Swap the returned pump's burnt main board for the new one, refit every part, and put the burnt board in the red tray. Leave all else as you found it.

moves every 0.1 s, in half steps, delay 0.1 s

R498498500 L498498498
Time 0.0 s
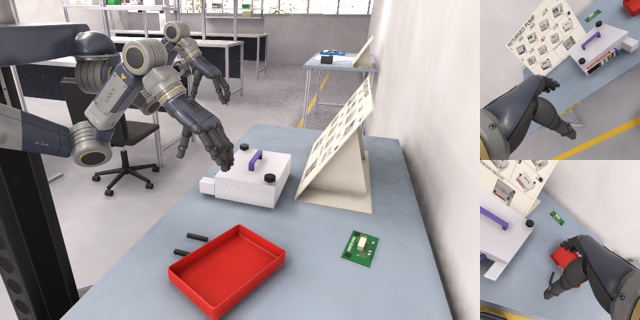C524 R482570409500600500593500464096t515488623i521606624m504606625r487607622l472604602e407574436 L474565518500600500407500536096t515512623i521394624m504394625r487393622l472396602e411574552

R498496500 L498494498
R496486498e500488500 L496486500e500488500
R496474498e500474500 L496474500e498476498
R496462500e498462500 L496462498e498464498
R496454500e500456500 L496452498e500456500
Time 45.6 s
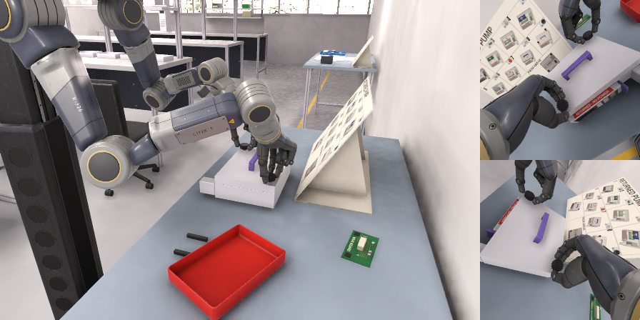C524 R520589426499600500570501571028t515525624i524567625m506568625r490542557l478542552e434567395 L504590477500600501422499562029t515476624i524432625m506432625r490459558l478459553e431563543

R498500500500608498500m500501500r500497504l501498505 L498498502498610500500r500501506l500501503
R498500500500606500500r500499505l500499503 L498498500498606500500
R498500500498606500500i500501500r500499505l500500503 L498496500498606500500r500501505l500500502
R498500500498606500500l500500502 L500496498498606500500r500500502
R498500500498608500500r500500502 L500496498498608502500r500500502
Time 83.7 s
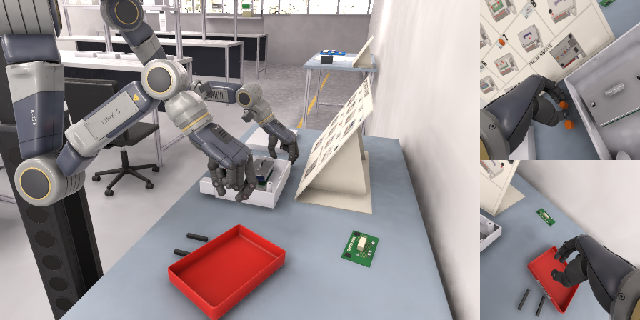C524 R497577384500600500594500467022t515528624i524565625m507565625r490540566l479539560e410572388 L535607482502600499406503533024t515473624i524434626m506434625r490459558l478460553e444562534

Lr500500503l501501504
L498492500r500500502l500500503
L498478500r500500502l500500502e510492508
L498454500t500508500i500492500m500492500r500500502e515486514
L498428500t500517500i500484500m500484500r500500502
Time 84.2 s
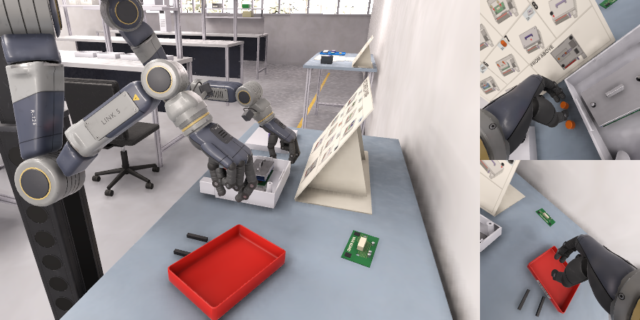C524 R497577384500600500594500467022t515528624i524565625m507565625r490540566l479539560e410572388 L535604482503600499406503533025t515473624i523433626m506433625r490460563l478460558e445561536

L493416493t500520500i500480499m500481500r500500502l501500501
L480418479m500486500r500500502
L467438463500500502500i500493500
L452468445l500501500
L442488433500500502500e505506481
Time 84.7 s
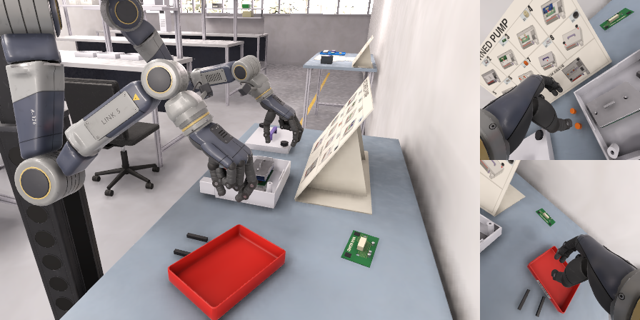C524 R497577384500600500594500467022t515528624i524565625m507565625r490540566l479539560e410572388 L530585476502600499406502533066t515493624i523412625m506413625r490460566l479460559e449559535

L437498432501500504500
L447512442
L460534456
L475538474
L488522488
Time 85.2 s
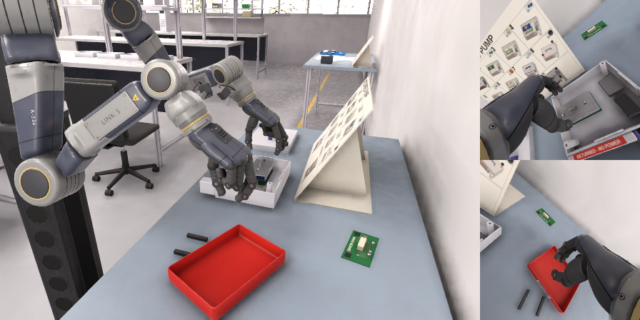C524 R497577384500600500594500467022t515528624i524565625m507565625r490540566l479539560e410572388 L517589461500600500406500533067t515494624i523412626m506413625r490460566l478461559e446563530

L495506497500500500500
hold
L498500500
hold
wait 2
L498514500500498500500
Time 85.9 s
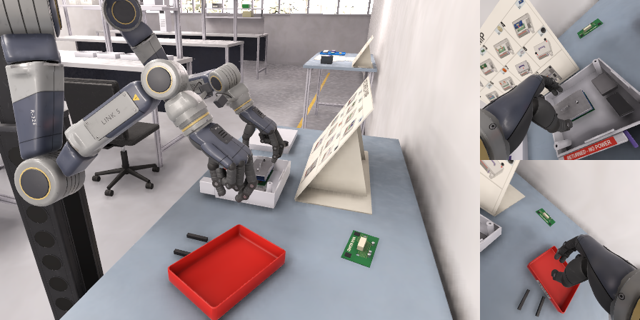C524 R497577384500600500594500467022t515528624i524565625m507565625r490540566l479539560e410572388 L516591460500600500406500533067t515494624i523412626m506413625r490460566l478461559e446563529

L498530498
L498532498
L498528500t500495500i500503500m500504500
L498520502t500489500i500510500m500511500
L498512502i500510500
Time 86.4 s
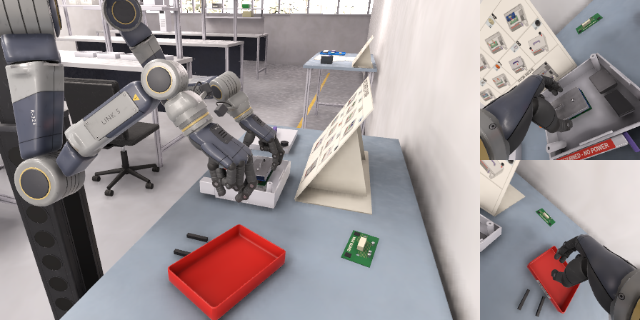C524 R497577384500600500594500467022t515528624i524565625m507565625r490540566l479539560e410572388 L516598460500600500405500532063t515492624i523414626m506414625r490460566l478461559e443565528

L498506500t500496500i500504500m500505500
Lt500499500m500501500
Lt501494499i500502499m500502499r500500499
Lt501489499i500504499m500505499r500500497l501499498
Lt501488499i500505499m500506499
Lt501488499i500506500m500507499r500500497l501499497
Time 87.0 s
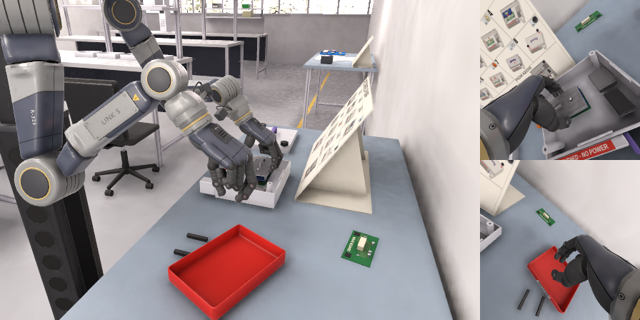C524 R497577384500600500594500467022t515528624i524565625m507565625r490540566l479539560e410572388 L516599460500600500405500532052t515487624i524420625m506420625r490460564l479461558e442565528

Lr500500497
Ll500500498
L498496500r500500497l500500498e511494504
L498482500
L498464500500500500500r500499497l500499498
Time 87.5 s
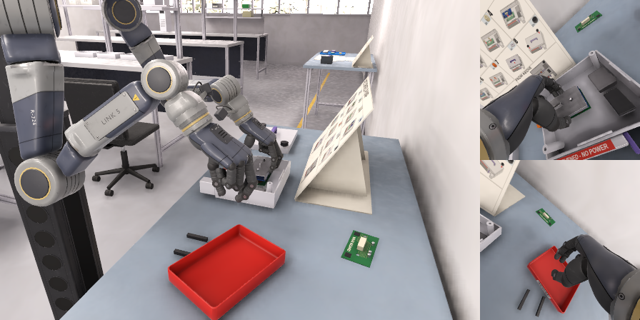C524 R497577384500600500594500467022t515528624i524565625m507565625r490540566l479539560e410572388 L516598460500600500405500532052t515487624i524420626m507420625r490460560l479460554e444564529

L498454500
L497454505r500499497l500499498
L492452526
L489454553
L483470578r500499499l500499499e459506531
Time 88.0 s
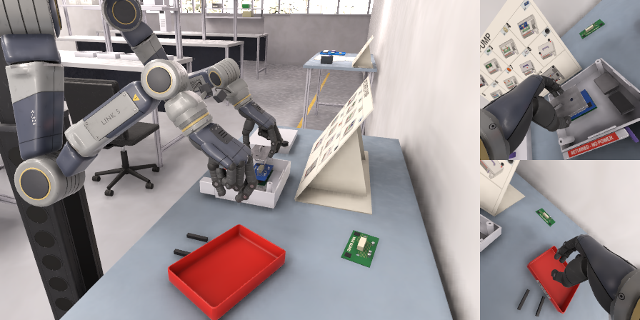C524 R497577384500600500594500467022t515528624i524565625m507565625r490540566l479539560e410572388 L515586465500600500405500532052t515487624i524420626m507420625r490459557l478459552e445563531

L478490593e436514531
L475498600
L477500599r499499499
L478508597
L479522589e430514492
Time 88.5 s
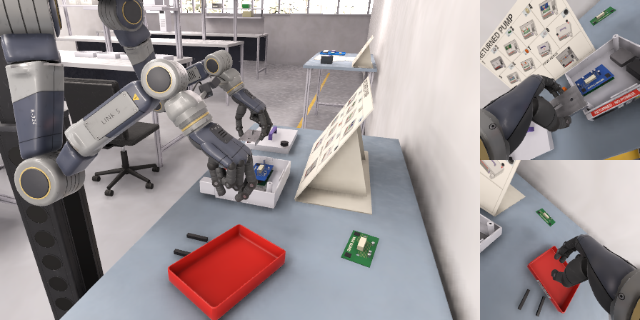C524 R497577384500600500594500467022t515528624i524565625m507565625r490540566l479539560e410572388 L509585491500600499405501532052t515487624i524420626m507420625r490458556l478458551e424568535

L485546564
L492570534
L494582511
L496578503e467512451
L498550500e483504472
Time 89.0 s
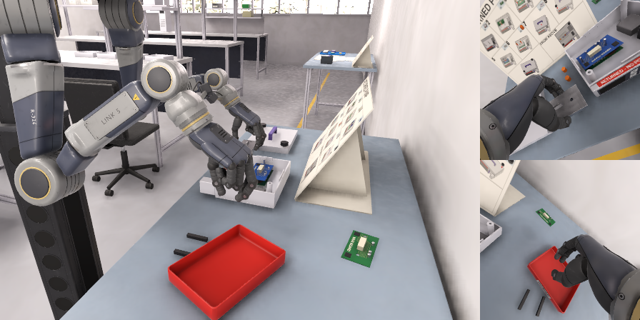C524 R497577384500600500594500467022t515528624i524565625m507565625r490540566l479539560e410572388 L507603500500600499405500532052t515487624i524420626m507420625r490458556l478458551e410572523

L498522500e494502489
L498508500500502500500e499500496
L496506501e500500498
L496502501500500500500
L498500500
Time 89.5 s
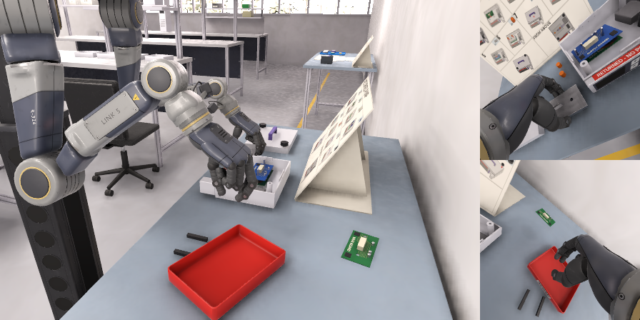C524 R497577384500600500594500467022t515528624i524565625m507565625r490540566l479539560e410572388 L507606500500600500406500533052t515487624i524420626m507420625r490458556l478458551e409572521

hold
hold
hold
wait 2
L496502501
hold
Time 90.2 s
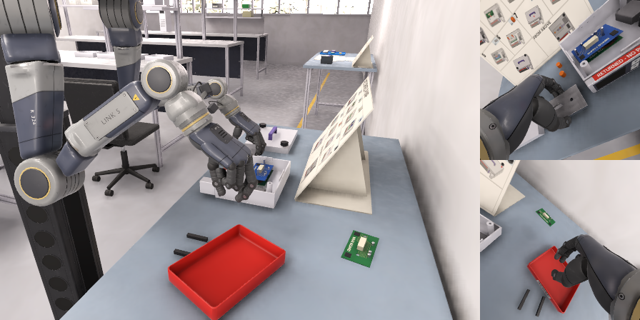C524 R497577384500600500594500467022t515528624i524565625m507565625r490540566l479539560e410572388 L507607500500600500406500533052t515487624i524420626m507420625r490458556l478458551e409572521

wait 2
Lt500494500i500503500m500503500
Lt501500500i500501500m500501500
Lt500502500i500498500m500498500
Lt500503500i500497500m500497500
Lt500503500i500496500m500496500
Lt500505500i500494500m500494500r500501502l500501501
Lr501503503l501502505
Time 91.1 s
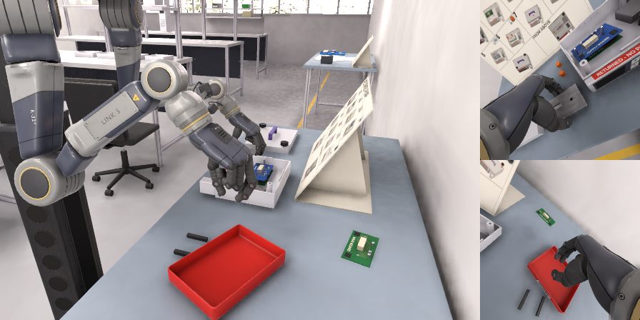C524 R497577384500600500594500467022t515528624i524565625m507565625r490540566l479539560e410572388 L507607500500600500406500533059t515490624i524416626m507416625r490458556l478458551e409572521

Li500497500m500497500r500502506l500501503
Lr500501504l501502505
Lr500500503l500501504
R504502522 Lr500500502
R512506559500500498500 Lr500500502
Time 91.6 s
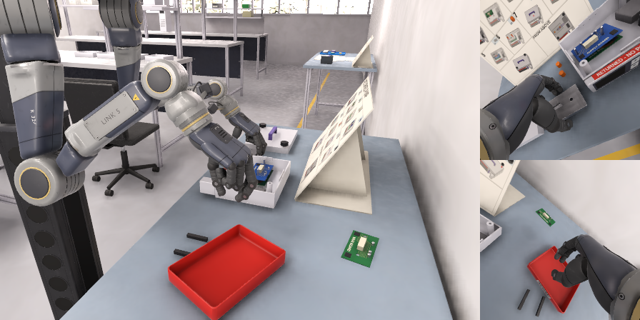C524 R497577385500600500594500467022t515528624i524565625m507565625r490540566l479539560e410572388 L507607500500600500406500533066t515494624i524412626m507413625r490460562l478461558e409572521

R519508586 Lr500500502l501500501
R523508596498500498500 Lr500500502l501500501
R523508596e547490480 L498486500r500500502
R522508594500500498500e554486483 L498462500r500500502
R520508594e559486492 L498438500
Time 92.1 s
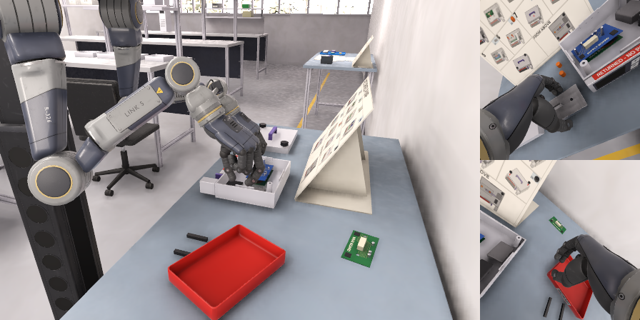C524 R503579408501600499594499467022t515528624i524565625m507565625r490540566l479539560e420570385 L507605500500600500406500533066t515494624i524412626m507413625r490460565l479461559e410572523

R520508594499498496500e565484501 L498418500
R522508594e568482508 L501408506
R522508594e570478518 L509410517
R522508594502500498500e568476529 L522430535
R520508594e565474537 L540460556
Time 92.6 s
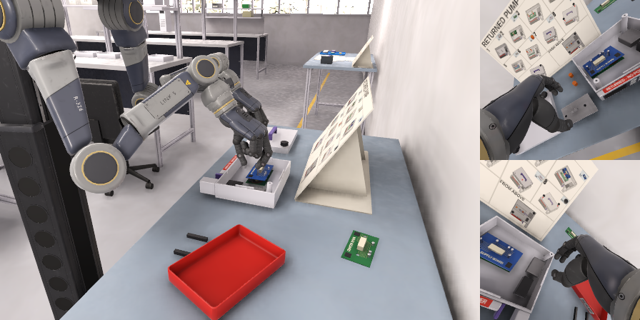C524 R510582434503600498595497468022t515528624i524565625m507565625r490540566l479539560e439564389 L509583503500600500406500533066t515494624i524412626m507413625r490460566l479461559e422566540

R520508594500500498500e562472544 L551482572
R520508592500500498500e558470551 L552494578
R518518580 L552498578
R512538559502500498500 L554500576
R506542535 L554498576
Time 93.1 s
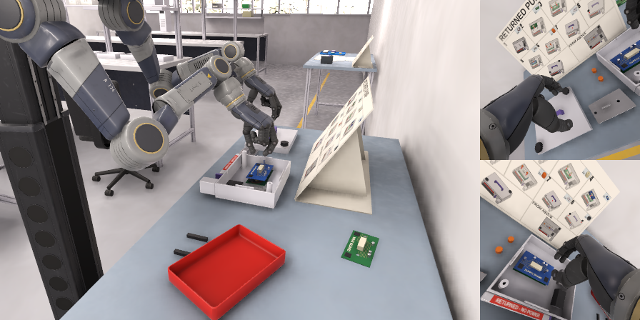C524 R516586458504600498594495467022t515528624i524565625m507565625r490540566l479539560e452558401 L523579523499600500406499533066t515494624i524412626m507413625r490460566l479461559e432558551

R502524514 L551498574
R500506502 L540498558502498498500
L517498526
R497500496 L501498504
hold
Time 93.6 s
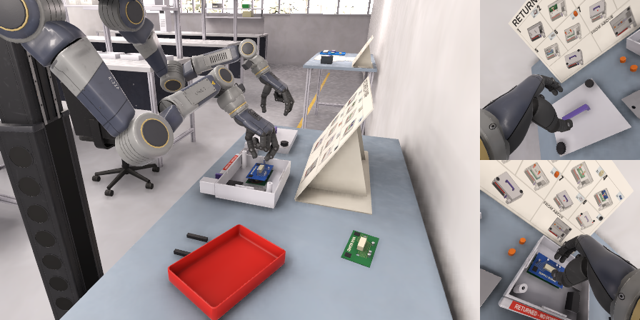C524 R517591461505600498594495467022t515528624i524565625m507565625r490540566l479539560e452558402 L534579537500600500405500532066t515494624i524412626m507413625r490460566l479461559e437553555

hold
hold
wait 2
R497498496 L497498496
L497496494
hold
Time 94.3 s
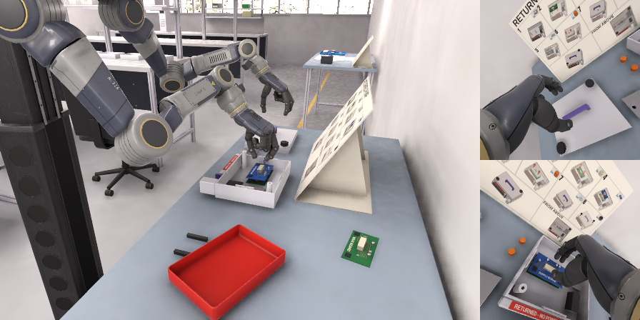C524 R517591461505600498594495467022t515528624i524565625m507565625r490540566l479539560e451558402 L533579537500600500405500532066t515494624i524412626m507413625r490460566l479461559e437553555

hold
hold
R498514498
R497530496500502498500
R497534496
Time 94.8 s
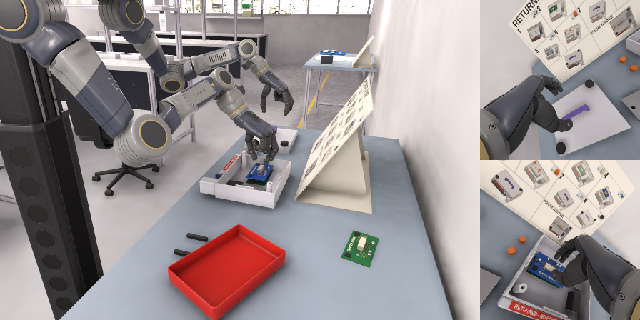C524 R517594461505600498594494467022t515528624i524565625m507565625r490540566l479539560e450559402 L533579537500600500405500532066t515494624i524412626m507413625r490460566l479461559e437553555

R498530498t500503500i500496500m500496500
R498522498t500504500i500495500m500495500
R498512498i500495500m500495500
R500504498t500504500i500494500m500495500
Ri500494500m500495500
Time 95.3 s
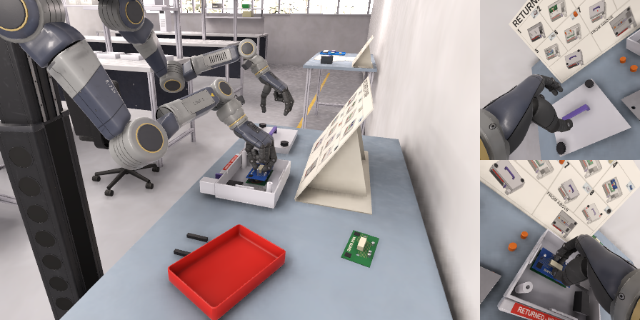C524 R517600461506600498594494467013t515532624i524560626m507559625r490540566l479539560e449560402 L533579537500600500405500532066t515494624i524412626m507413625r490460566l479461559e437553555

R498500498t500503501i500494500m500495500
Rt500499500i500498499m500499499
Rt500504499i499497499m499498499r500500499
Rt501509497i499496498m499496498r500500497l500500498
Rt501512496i499495498m499495498l501500497
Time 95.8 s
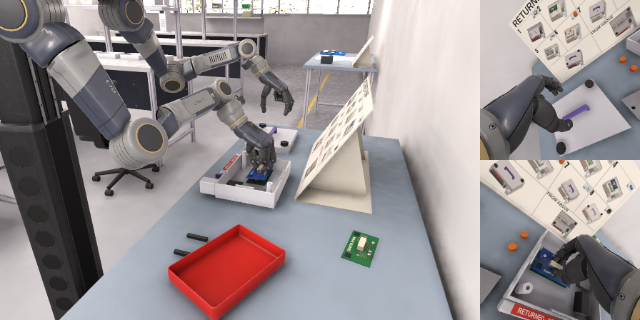C524 R517600461506600498594494467009t515533624i524557626m506557625r490540565l479539559e449560402 L533579537500600500405500532066t515494624i524412626m507413625r490460566l479461559e437553555

Rr500500497
R498496498t501511497i499493498m500494498r500500497l501501497
R498480498m500494497
R498462498t501510497r500500497l500500498
R498452498r500500497l500500498e518486499 L498498498
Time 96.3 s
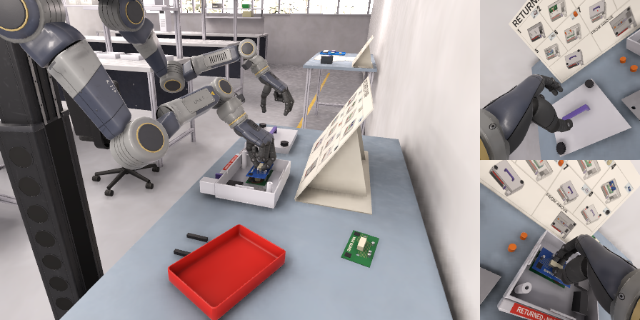C524 R517596461506600498594494467008t515534624i524556626m506557625r490540561l479540555e449560402 L533579537500600500405500532066t515494624i524412626m507413625r490460566l479461559e437553555

R493452495
R480452477t501511497r500501497l500501498
R464452455
R446470432
R435490420m499495498r500501499l500501499
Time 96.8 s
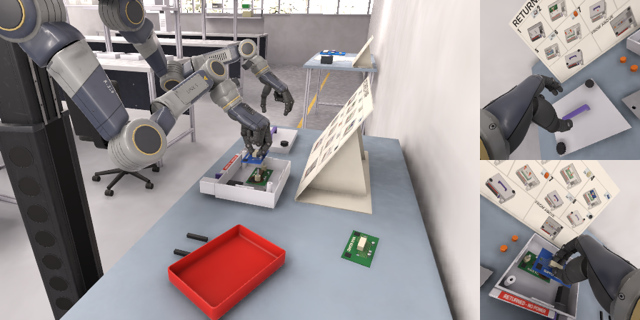C524 R510584452506600498594494467008t515533624i524556626m507556625r490541557l478541552e445562396 L534579537500600500405500532066t515494624i524412626m507413625r490460566l479461559e437553555

R430500415e411540454
R431502417
R438502425m500495498r499501499l500501499
R444500435
R449502442
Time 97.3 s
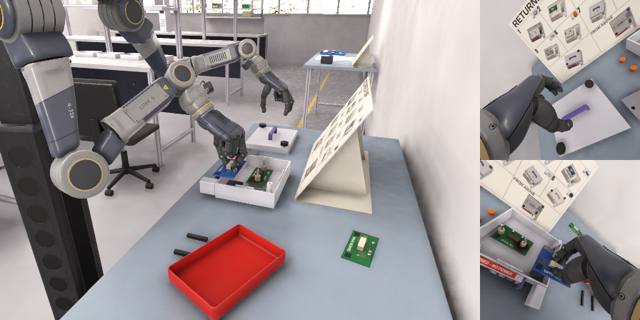C524 R493585431506600499594494467008t515534624i524556626m506557625r490542556l478542551e415572392 L533579536500600500405500532066t515494624i524412626m507413625r490460566l479461559e437553555

R459502452
R464504457e378488618
R464508457e401476596
R467522461498500498500
R476550468
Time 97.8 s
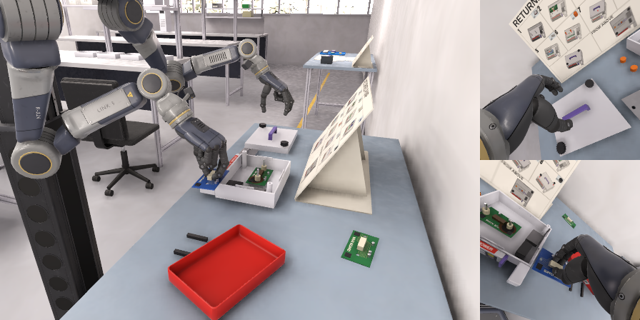C524 R483587420506600498594494467008t515534624i524556626m506557625r489542556l478542551e384569418 L533579537500600500405500532066t515494624i524412626m507413625r490460566l479461559e437553555

R484576478
R490586490
R495576497
R498544500e493500495
R498518500e501504492
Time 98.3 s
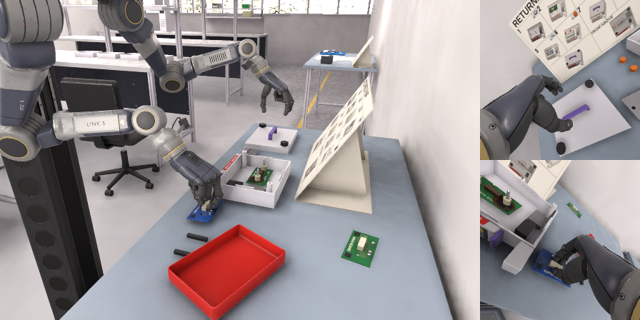C524 R481606417506600498594494467008t515534624i524556626m506557625r489542556l478542551e375564423 L533579537500600500405500532066t515494624i524412626m507413625r490460566l479461559e437553555

R500506498e501502496
R497504496
R498502498
hold
hold
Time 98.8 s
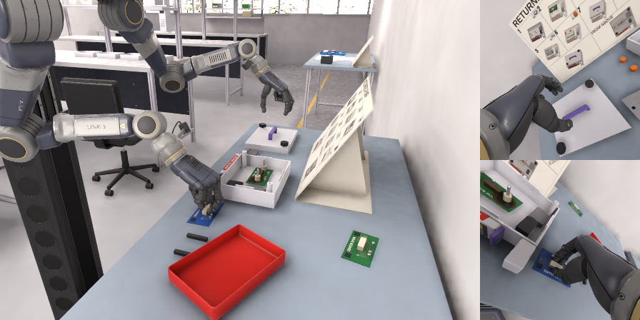C524 R481607417506600498594493467008t515534624i524556626m506557626r489542556l478542551e375564423 L533579537500600500405500532066t515494624i524412626m507413625r490460566l479461559e437553555

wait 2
Rt501507498i499496498m500497498
Rt500501500i500499500m500499500
Rt500499500i500501500m500501500
Rt500497500i500502500m500502500
Rt500496500i500504500m500504500
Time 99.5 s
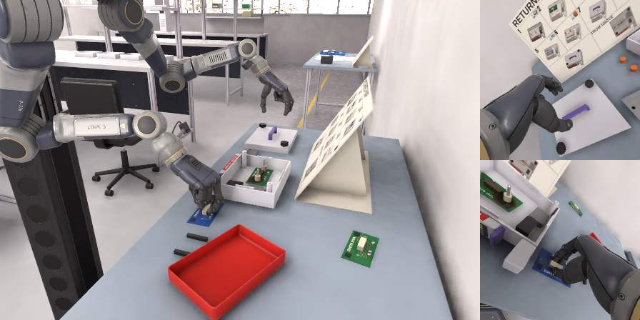C524 R481607417506600498594493467010t515533624i525558626m507558626r489542556l478542551e375564423 L533579537500600500405500532066t515494624i524412626m507413625r490460566l479461559e437553555

hold
Rt500496500
Ri500503500m500502500
R500496498i500503500
R500486498t500498501
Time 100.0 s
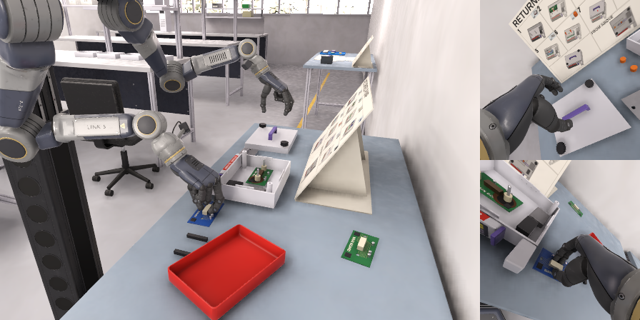C524 R481606417506600498594494467017t515529624i524561626m507561626r489542556l478542551e375564423 L533579537500600500405500532066t515494624i524412626m507413625r490460566l479461559e437553555

R498464498t500496501i500508500m500506500r500498502l500499501
R498430498t500498500i500505500m500505500r500498506l501498505
R503410506500502500500l501497505
R518420521500506502500t500501500l500499504
R530436533502508502500r501500502l500500503
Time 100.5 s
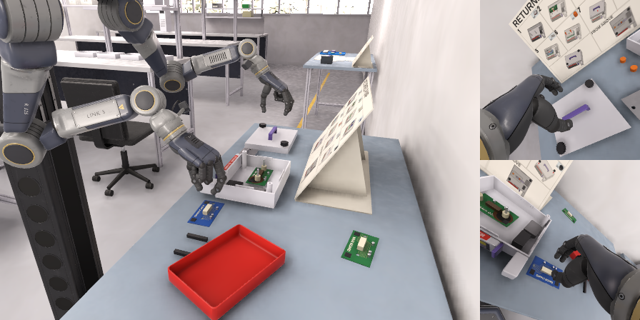C524 R483589420506600498593493465025t515527624i524567626m507567626r490540562l478540556e383569417 L533579537500600500405500532066t515494624i524412626m507413625r490460566l479461559e437553555

R535462537502510500500r500500502
R532488535500510502500
R530500531498510502500r500500502l501500501e645492390
R532500533500512502500r500500502
R545498551502514502500r500500502l500500501
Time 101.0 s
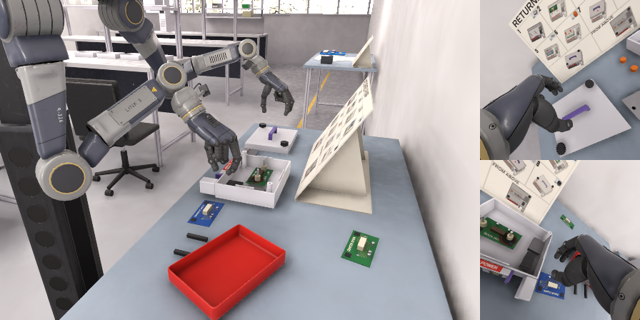C524 R493585429505600497589494455024t515527625i524567626m507567626r490540564l479540558e419571391 L534579536500600500405500532066t515494624i524412626m507413625r490460566l479461559e437553555

R561498569502518500500r500500502l500499501
R570498577502522500500
R571498579502522500500
R559512569502518500500
R541534552502512500500
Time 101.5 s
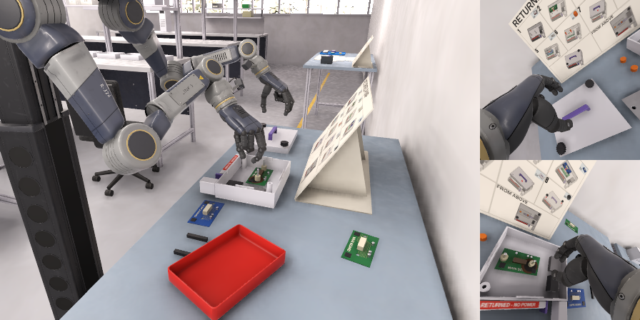C524 R510586449504600497579495439024t515527625i524567626m507567626r490540566l478539559e450560402 L534580537500600500405500532066t515494624i524412626m507413625r490460566l479461559e437553555

R523536528502506500500
R510520508
R502506500
R498500498500500500500
hold
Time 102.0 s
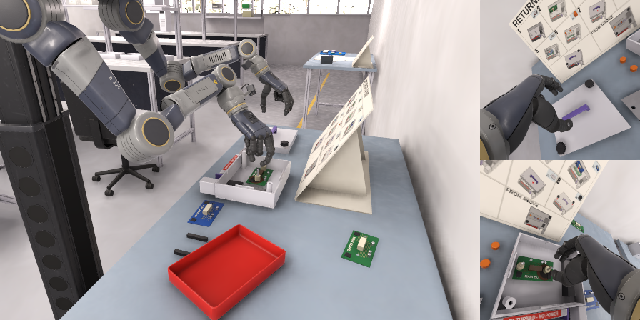C524 R514591453503600497577495437024t515527625i524567626m507567626r490540566l478539559e452558406 L533579536500600500405500532066t515494624i524412626m507413625r490460566l479461559e437553555

R498500498
hold
hold
R498514498
R500530498
R498534498502502500500
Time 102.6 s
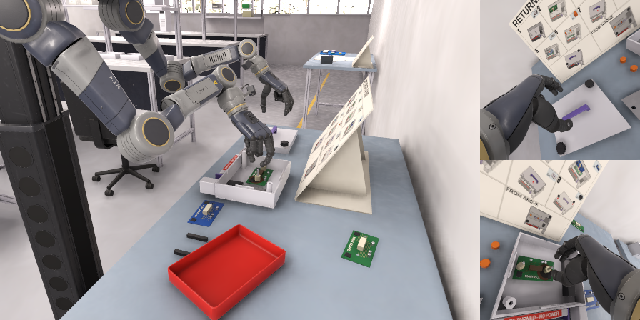C524 R514593453503600497578495437024t515527625i524567626m507567626r490540566l478539559e451559406 L533579537500600500405500532066t515494624i524412626m507413625r490460566l479461559e437553555

R498532498
R498532498500500498500e497502496
R498530498t500505500i499495500m500495500
R499522496t500506500i499494500m500494500
R498514498i500494500
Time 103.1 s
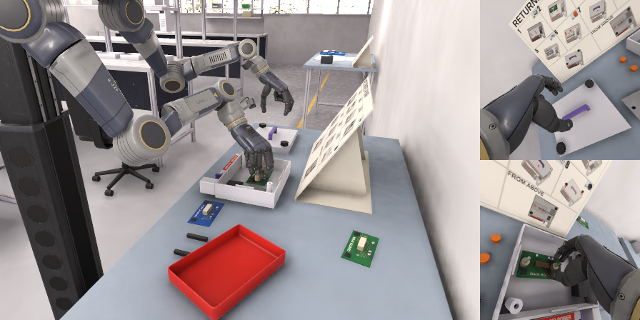C524 R514602453504600497577495437020t515529625i524565626m507565626r490540566l478539559e449560405 L533579537500600500405500532066t515494624i524412626m507413625r490460566l479461559e437553555

Rt500505500i500498500m500494500
Rt501503499i500496499m500499499
Rt501507498i499494498m500497499r500501498l501500499
Ri499493498r500500497l501500498
R498504498t501507498m500499499l501500497
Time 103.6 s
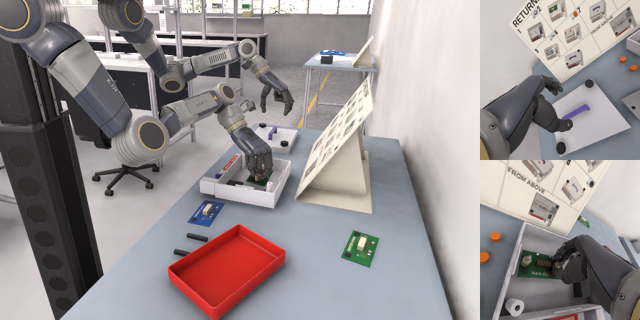C524 R514603453505600497577495436014t515533624i524564626m507559625r490540565l479539559e449560405 L533579537500600500405500532066t515494624i524412626m507413625r490460566l479461559e437553555

Rr500500497
Rl500501498
hold
Rr500501498l500501499
R498492498
R498468498
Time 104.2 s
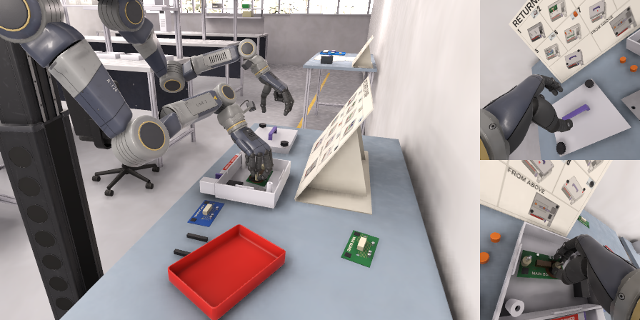C524 R514603453504600497577495437011t515534624i524561625m507558624r490541561l479540555e449560405 L533579537500600500405500532066t515494624i524412626m507413625r490460566l479461559e437553555

R500442498t500507498i499496499m499498500l500500499
R500434498t500508498m499497499r500501499
R498436486t501509497i500497499r500501498l500500498
R496442464t501509497i500495498m500496498l500501498
R493456438t501509497i499494498m500495498r500501498
